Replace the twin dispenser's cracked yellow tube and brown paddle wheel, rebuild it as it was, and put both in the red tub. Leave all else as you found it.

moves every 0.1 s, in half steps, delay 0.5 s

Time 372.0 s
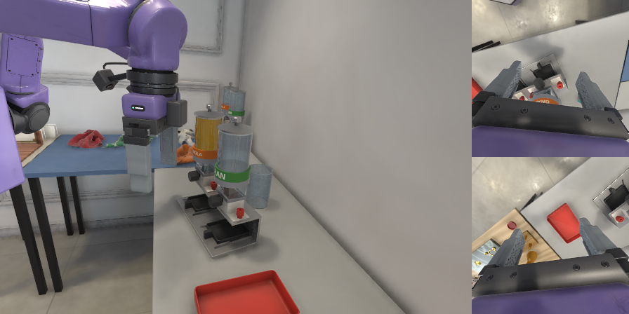C521 R472548342500600500513500599094e396496306 L438566460500600500513500599094e388480400

hold
R500494500 L500494500
R500482500e500482500 L500482500e500482500
R500464500e500464500 L500464500e500464500
R498446499e500448500 L500446500e498448499
R498434499e500446500 L498434499e496444500
R498436499e500446500 L498436499e496444500
R500442500e500448500 L500442500e498446499
R500448500e500448500 L500448500e500448500
R502452501e500448500 L500452500e502448501
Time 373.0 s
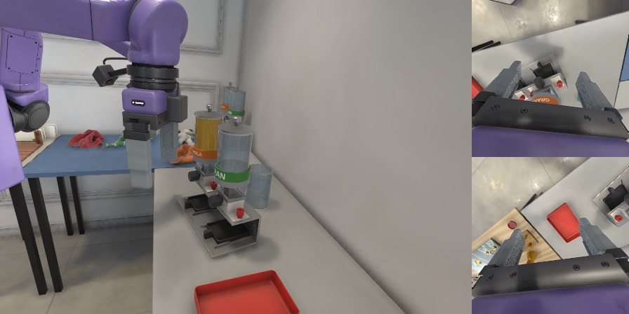C521 R472547342500600500513500599094e396493306 L438564460500600500513500599094e388478400

R500464500e500450500 L500464500e506452502
hold
hold
hold
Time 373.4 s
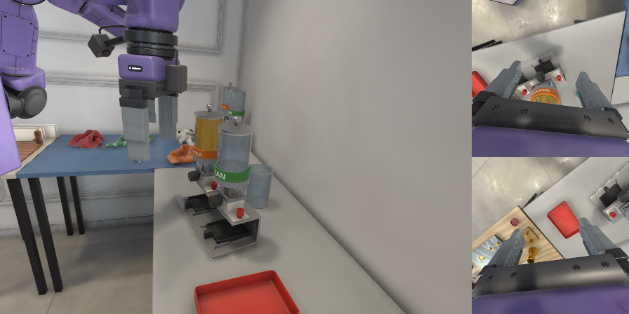C521 R471536342500600500512500599094e396484306 L438554460500600500513500599094e387468400

hold
hold
hold
hold
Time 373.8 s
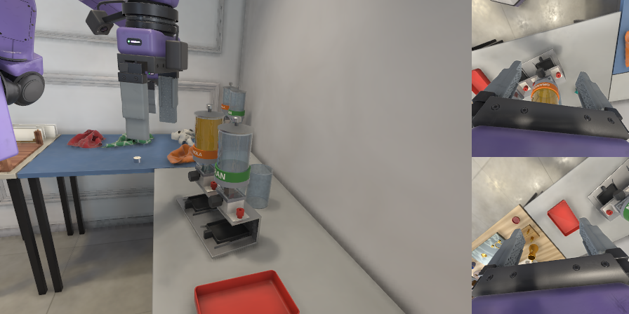C521 R471528342500600500513500599094e396476306 L438546460500600500513500599094e388460400

L499502494499498502500
L498508485495496504500
L496518469487492509500e502496515
L493528451481488514500e499492528
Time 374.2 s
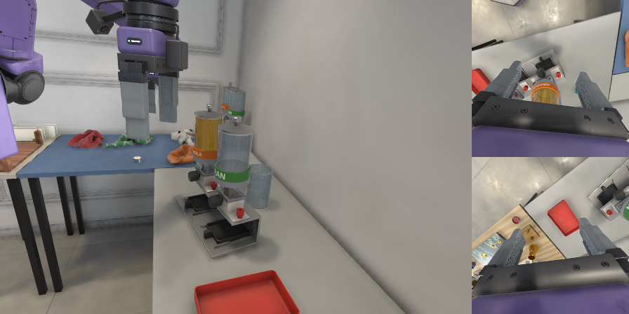C521 R472528342500600500513500599094e396476306 L438546460500600500513500599094e388460400

L491534433475484520500e500492538
L484536417473480528500e501492543
L479534402469478535500e501494550
L472528387469480542500e500494559
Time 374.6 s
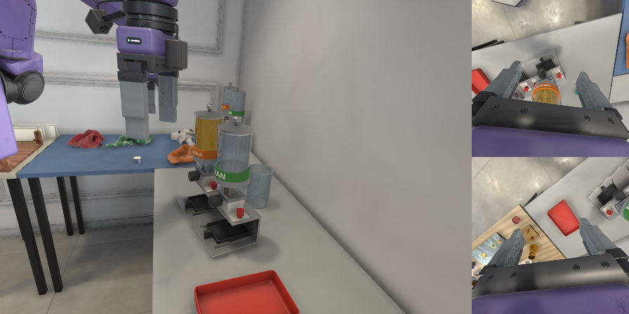C521 R471528342500600500513500599094e396476306 L438547459499600499511502599094e388460400

L464522378472482548500e500496567
L454514371476490556500e502500579
L441506373482500562500e507506594
L433496386492516561500e511516609
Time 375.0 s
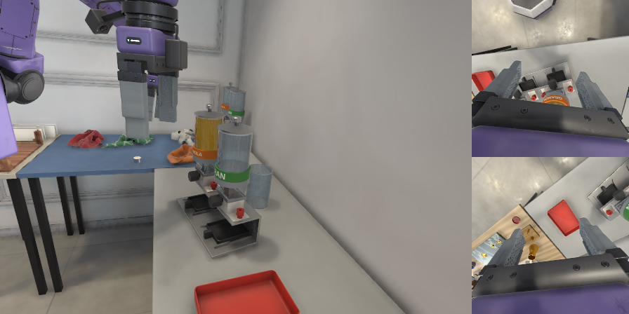C521 R471528342500600500513500599094e396476306 L436552450489599486502514599094e388459405

L432486405499530554500e515526618
L445476427509540539500e513536625
L462468448515544521500e512548623
L484458466521542501500e506556622
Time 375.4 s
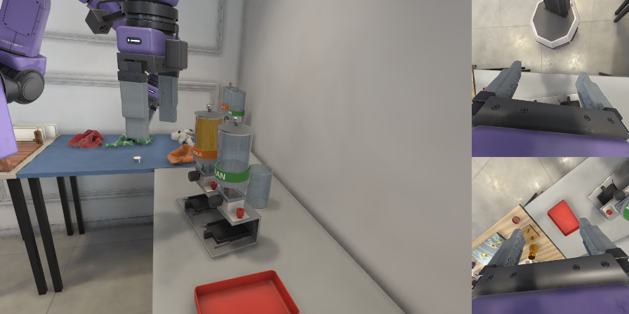C521 R471528342500600500513500599094e396476306 L430557427463587467484529595094e389459415

L504452479521534482500e500562616
L524444492521522466500e494566610
L539440501520510453500e489568600
L551434509519498444500e485570590
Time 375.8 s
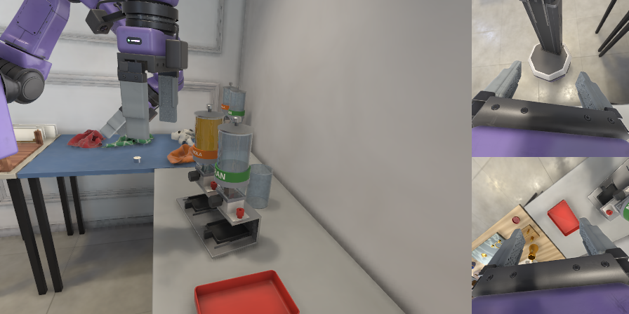C521 R472528342500600500513500599094e396476306 L420555412436572474490525596094e391462434

L558430518515488439500e483568579
L559428523508480439500e479566570
L556430528504474441500e480562558
L549434531502472449500e481556549
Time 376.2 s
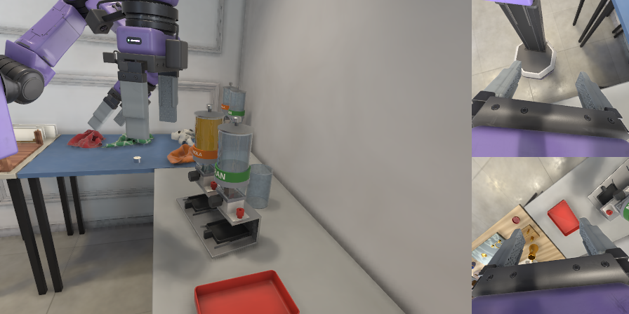C521 R472528342500600500513500599094e396476306 L420546408439579499513511598094e391471453

L542440531500472455500e483548539
L531450529498474466500e486538529
L522464521497480475500e489528521
L513478513498488485500
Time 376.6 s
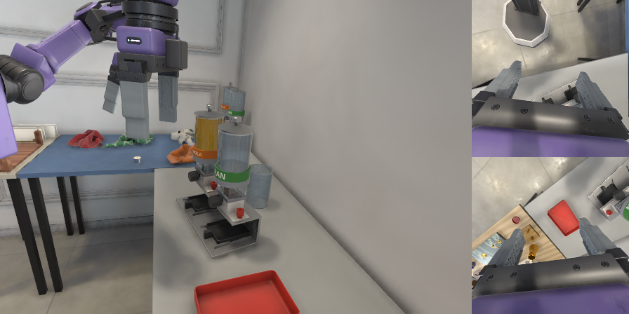C521 R472528342500600500513500599094e396475306 L428536410466594504510499599094e388483468

L506490506
hold
hold
hold
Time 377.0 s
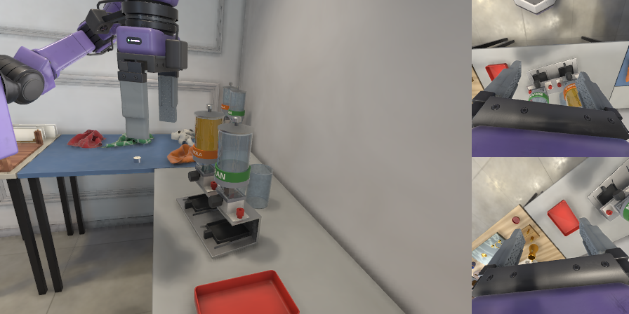C521 R471528342500600500513500599094e396476306 L436525416495600500492499600094e385492475

B501500501
B508500505
B519500513
B531501522
L511504502 B542501530
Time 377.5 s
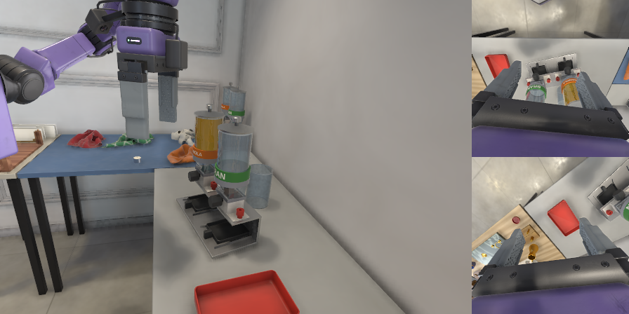C521 R472528342500600500513500599094e396476306 L438523417500600500488500599094e384494477

B552502535
R507502504 B559502540
B563503544
B566503545
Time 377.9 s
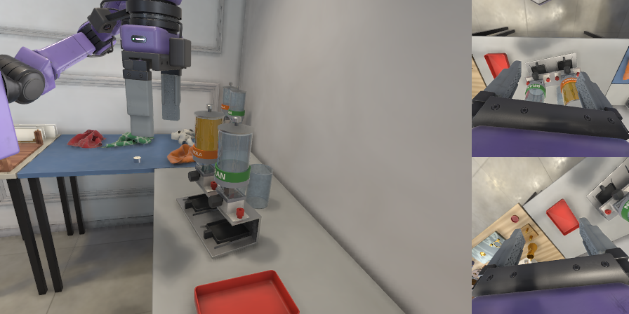C521 R474528344501600500511500599094e400475306 L439522418501600500487500599094e386493477

B567503545
B565503543
B560502541
B553502536
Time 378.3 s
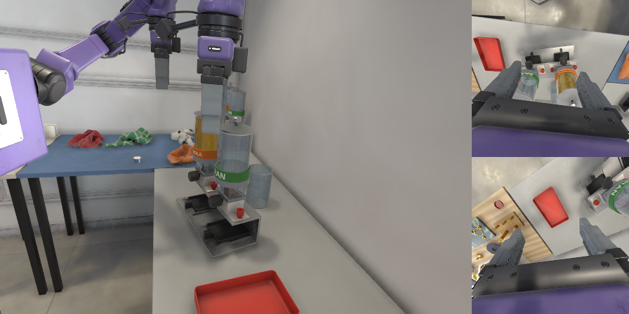C521 R497528356500600500501500600094e426476312 L454523427500600500477500597094e394494480

B545502531
B535501525
B524501515
R496498495 L496498495 B512500507
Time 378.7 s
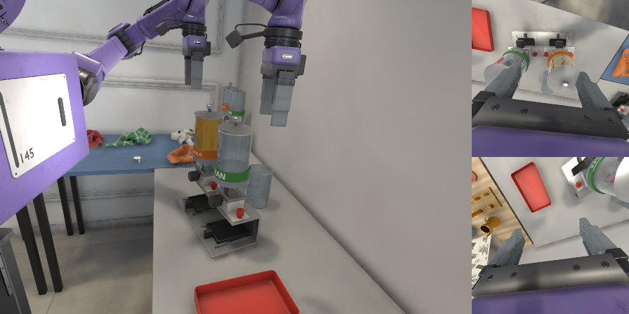C521 R524528377500600500487500599094e459476323 L472523441500600500464500593094e404494485

hold
hold
hold
hold
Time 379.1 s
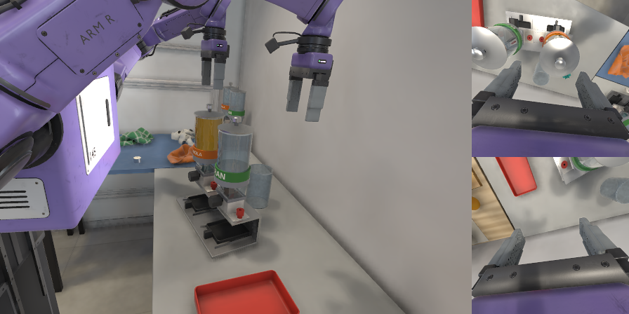C521 R541529394500600500478500597094e481476334 L483523453500600500455500589094e412494490

hold
hold
hold
hold
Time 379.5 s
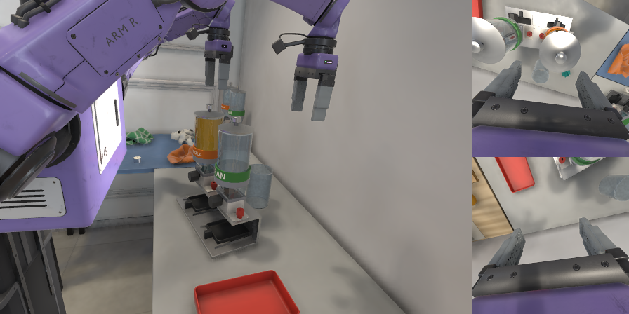C521 R543529396500600500477500597094e485476335 L485523454500600500454500589094e414493491

hold
hold
R500500500
hold
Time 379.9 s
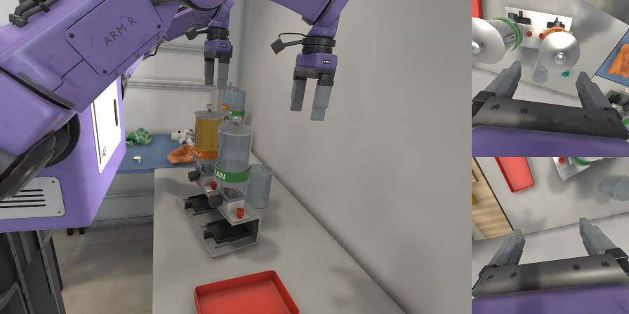C521 R543529396500600500477500597094e485476335 L485523454500600500454500589094e413493491

R497500501500500500460 L497502501500500500460
R487500506500500500460 L495510504500500500460
R474502514500498500466 L491522511500498500463e494528513
R455502526500496500500 L485536519500496500500e490546520
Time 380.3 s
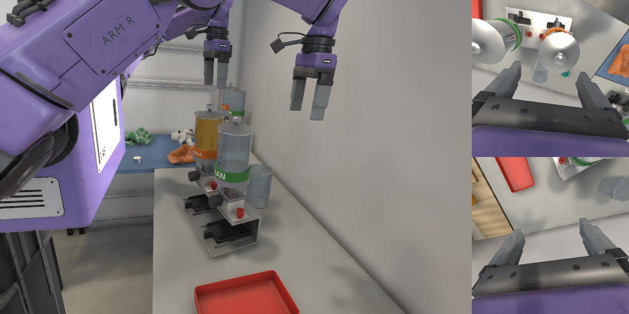C521 R543528396500600500476500597094e485476335 L484523454500600500454500589094e413493491

R437502536500494500500 L481542523500494500500
R419498546500488500500 L483540520500494500500
R406496551500482500500e470480502 L487534513
R400494553500474500500e475484503 L494528506
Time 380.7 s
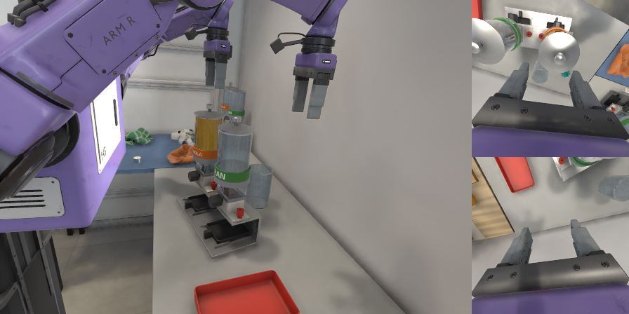C521 R542528396500600500476500597054e484475335 L484523454500600500454500589055e413494491

R402496554500472500500e485490502 L499522502
R407500553500472500500e489496507
R413506551501476503500e495502508
R424512544501482503500e502508508
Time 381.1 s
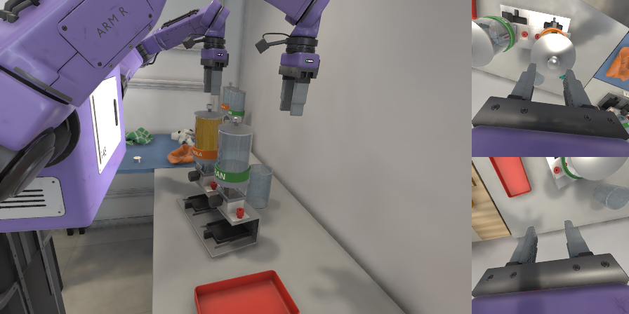C521 R533529402500600500473500596048e480472337 L482530458500600500451500587048e411501494

R439518537502488501500e506510509
R457520527e510510506
R472520518e510508504
R485520509500498500500e508506503
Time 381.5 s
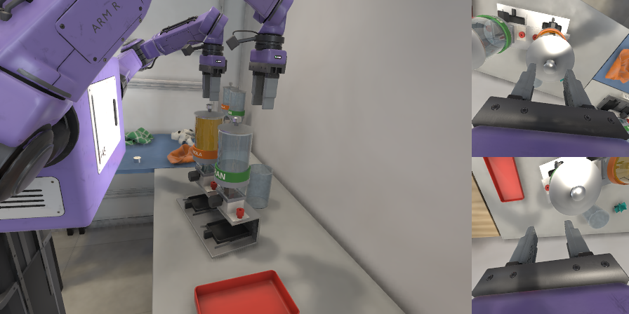C521 R518528409501600500461501592048e476470337 L481533458500600500451500587048e410504495

R493518503
R497512501
hold
hold
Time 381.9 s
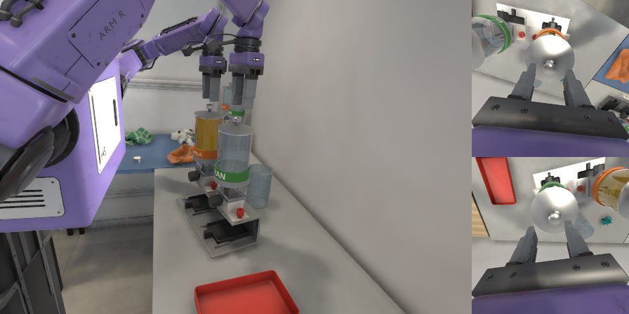C521 R505531418500600500451500587048e476471339 L481534458500600500451500587048e410504495

R501500498
hold
hold
R501510498 L499512497
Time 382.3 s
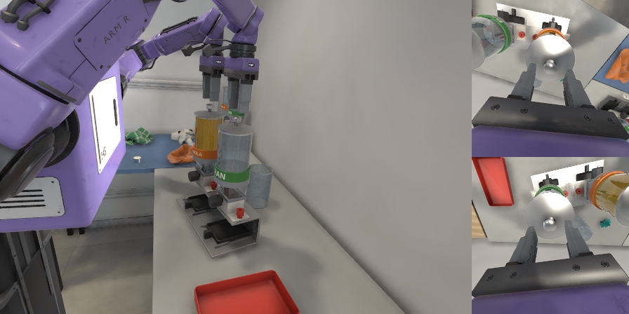C521 R503534419500600500450500587048e477472339 L481534458500600500451500587048e410504495

R501522498 L499524497
R501532498 L499534497
R501536498 L500534500
R500532500 L500530500
R498524499 L500524500501498498500
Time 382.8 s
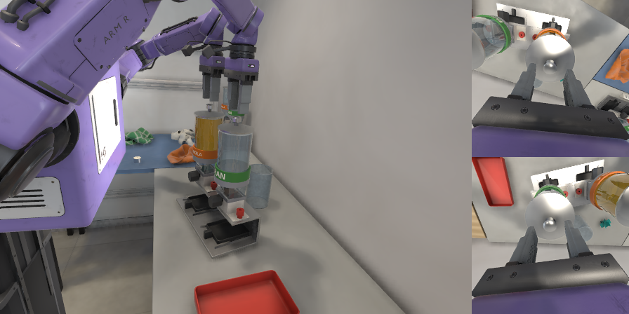C521 R503534419500600500450500587048e477472339 L481534458500600500451500587048e410504495

R498514499
hold
hold
hold
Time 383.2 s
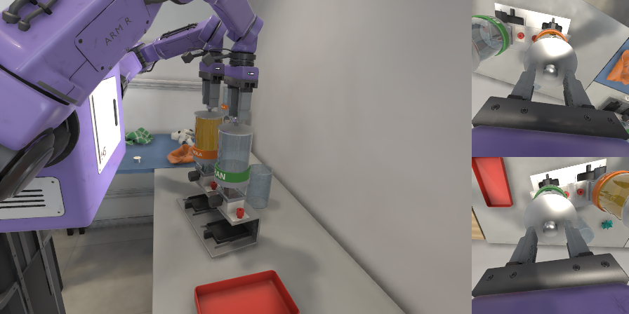C521 R504539419500600500450500587048e478473339 L481539458500600500451500587048e409507495

R500500500500500500460 L500500500500500500460
R500500500500500500460 L500500500500500500460
R500500500500500500467 L500500500500500500460
L500500500500500500490
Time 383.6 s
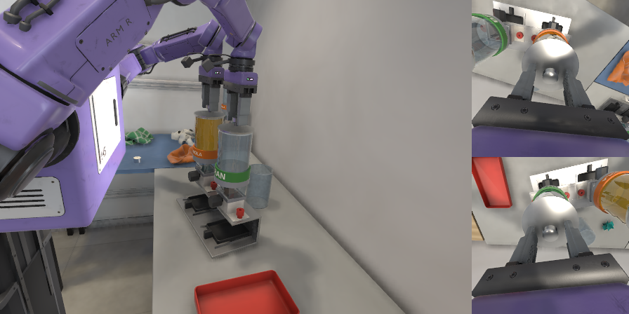C521 R503542418500600500450500587048e478473339 L481541458500600500450500587048e409508496

L500500500500500500490
L500500500500500500490
hold
hold
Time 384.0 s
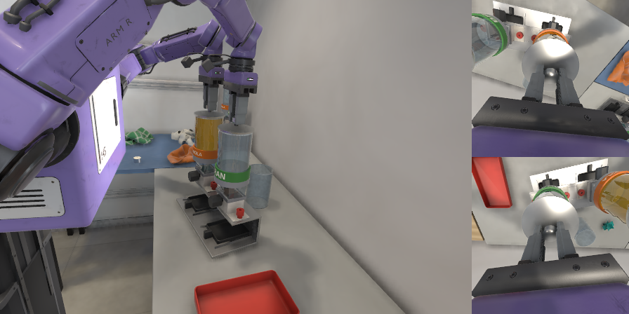C521 R503542418500600500450500587023e478473339 L481542458500600500450500587024e409508496

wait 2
Re513508494
Re531518489
Re546526484
Re548532483 L501498498
R501488498 L501488498
R501474498 L498474499
R500458496e502496494 L498462503
R499450490 L495458508
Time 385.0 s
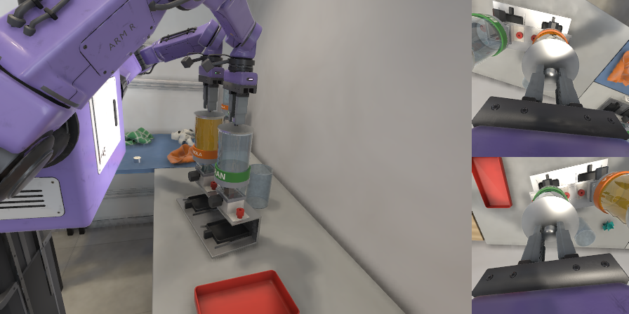C521 R503542418500600500450500587023e480474339 L481542458500600500450500587023e409508496

R499452471 L491458530
R502458449 L487466554
R504474419 L480480584e476544508
R503492398 L474496609e470562510
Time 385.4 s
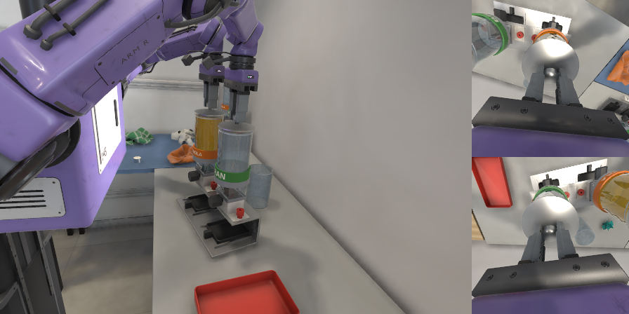C521 R504539418500600500450500587023e486478336 L481539458500600500450500587023e409508496

R500518384 L469522620
R496540384e517492388 L469546620
R492566393e519502399 L471574609
R486586406e520512416 L474594597e457580494
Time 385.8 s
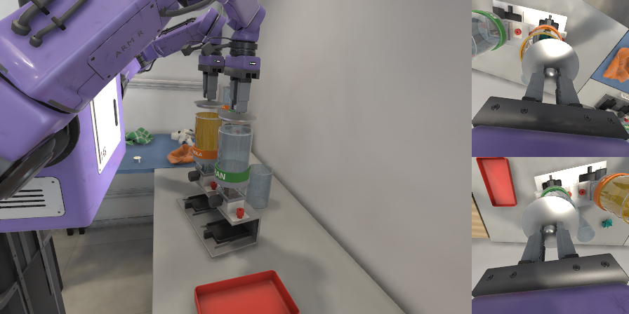C521 R504532413501600500450500587023e486475332 L479533464501600500450500587023e407507495

R479606425e521518440 L477612580e455572488
R470618443499500502500e524522463 L480624565e456568484
R464624463e525524487 L485630550
R460626477e524526511 L489636536
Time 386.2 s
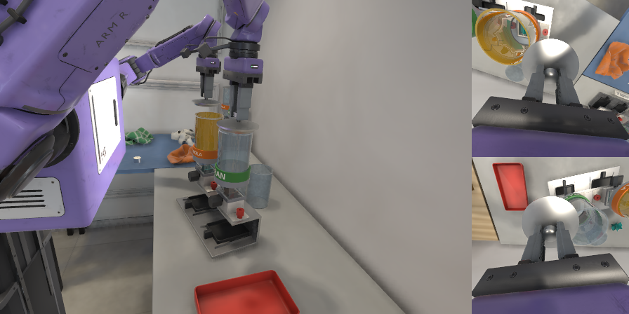C521 R504535395501600501450500587023e487470314 L474537484501600499450501587023e402519497

R456628491e526528530 L494640525e471562479
R454628502e526530549 L496642517
R451626509e523532564 L498642511
R449626513e520534577 L500642504
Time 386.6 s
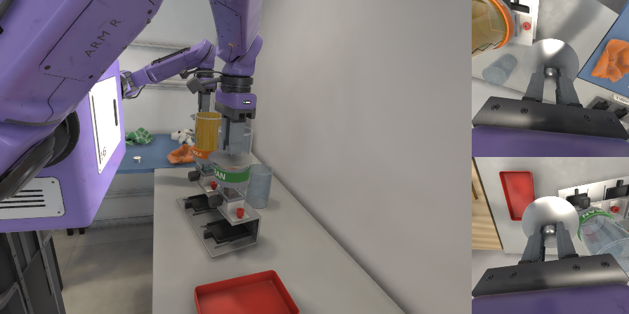C521 R500553382500600500450500587023e491473303 L471555497500600500450500587023e394532495

R448624519e515540588 L502642501
R446622522e510544596 L502642497
R445622527e503550604 L504636493e498542480
R444620528e502564601 L506630490e502522489
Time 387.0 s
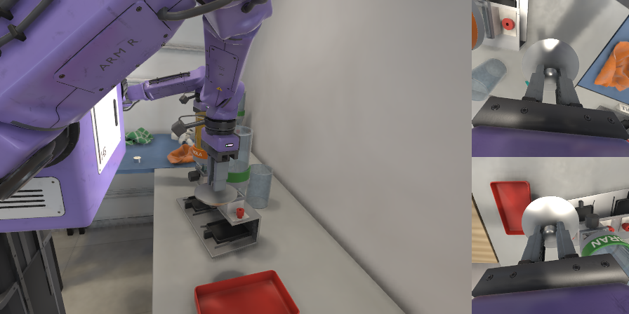C521 R494572381500600500451500587023e495478307 L470576501500600500450500587023e389543492

R447616528e499570594 L506614490e506516494
R450608527e495572587 L505596492e507522493
R459594524e500576564 L504574493e508526488
R467580519e511582538 L500558496e505524489
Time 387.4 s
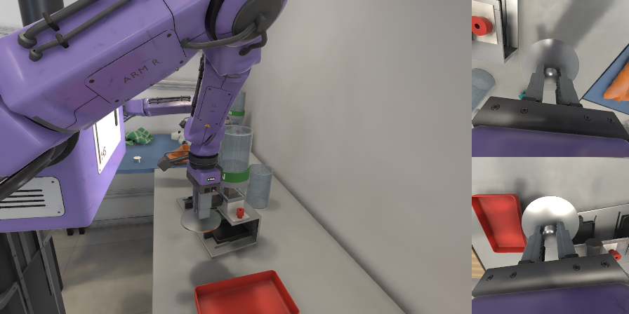C521 R486593383500600500451500587023e498484321 L470600502500600500450500587023e387553488

R480564513e522580514 L499542497e505518492
R490552505e522572500 L499530497e504514493
R497538501e519556493 L501516498
R500528500e515544491
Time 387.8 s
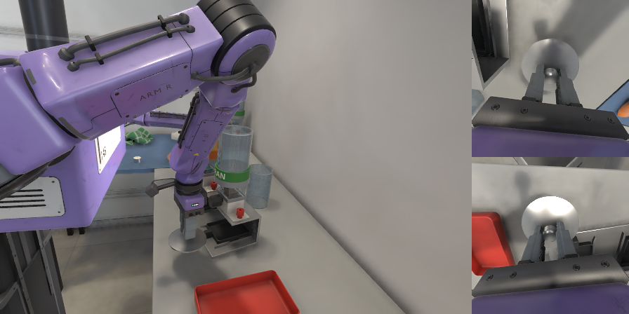C521 R476613388500600500450500587023e498495337 L471620500500600500450500587023e388557486

R500516500e509526494
hold
hold
hold
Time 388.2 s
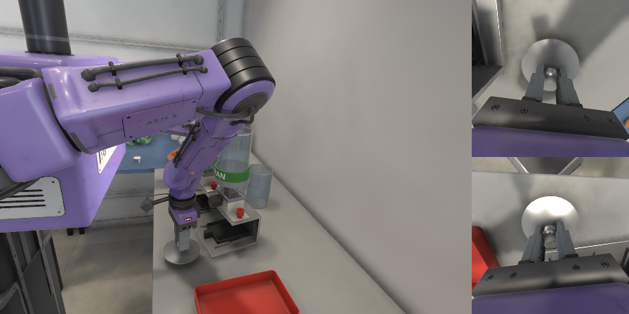C521 R472627391500600500450500587023e501508342 L471629500500600500450500587023e389561484

R500500500
hold
hold
hold
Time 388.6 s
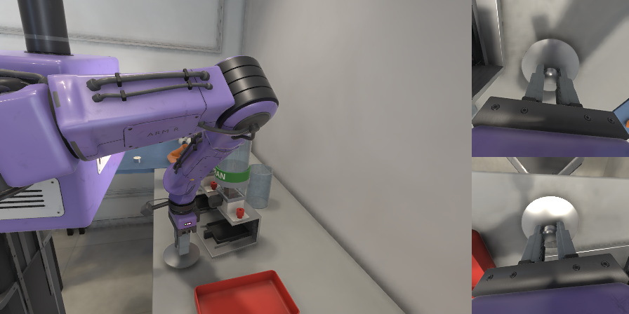C521 R472629391500600500450500587023e503514341 L471629500500600500450500587023e389561484

R500500500500500500525 L500504500500500500524
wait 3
R500496500 L500496500
R500486500 L498486499
R500474500 L500474500
R501462498 L500462500e496484507
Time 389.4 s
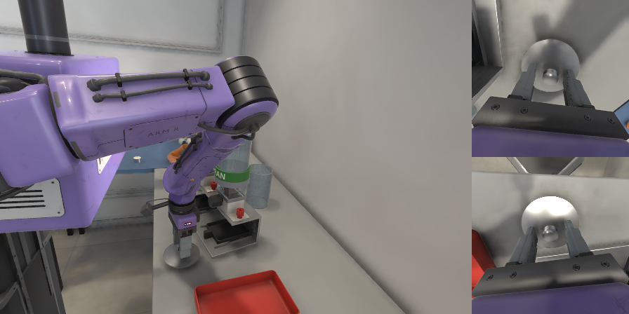C521 R472629391500600500450500587048e503514341 L471630500500600500450500587047e389561484

R504454498 L500458500e497484508
R509448494 L498464499e496486507
R521440490500500500486 L498474499e498488506
R532424483 L500484500e500492504
R544408478 Le502496501
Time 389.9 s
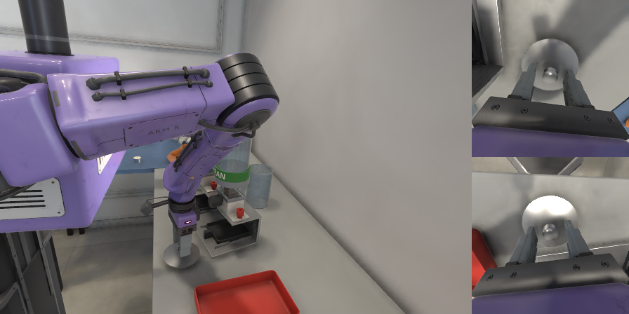C521 R472627391500600500451500587048e503512340 L471628500500600500450500587047e389560485

R551394476e508440417
R557386474e503442409
R560382476e497446411
R559380481e491450416
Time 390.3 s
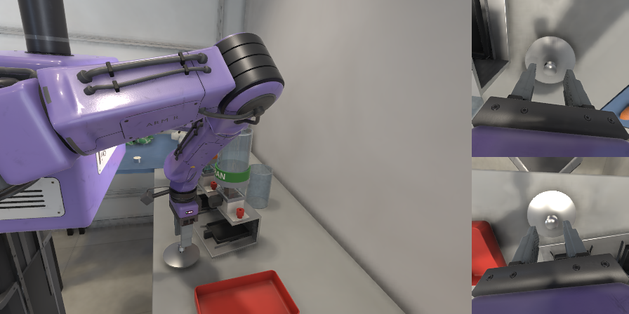C521 R473619390500600500450500587034e503506336 L471622500500600500450500587047e388558486

R559378485e486454425
R559378490e482458434
R559376497e479462447
R559376504e479466463
